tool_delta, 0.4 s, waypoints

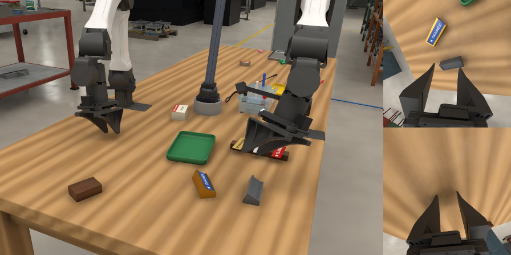R -220 436 929, 9 97 -21, 88 -18 -44, 42. L 151 354 679, -34 92 -21, 72 40 57, 54. Camera 454, 2 41 91, 100 -4 0

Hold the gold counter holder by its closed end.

R485536501509477456500 L506476520486493515501
